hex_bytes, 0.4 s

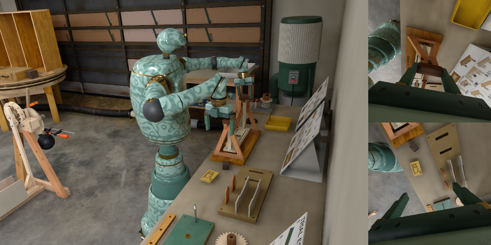R 118 565 1164, 1 100 0, 81 -1 -58, 110. L 336 620 1708, 6 96 -28, 89 -17 -41, 57. Base. Camera 872, -3 41 91, 100 7 0

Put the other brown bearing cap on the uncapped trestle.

80080080080080080000080E80083A88989F80091B800800800
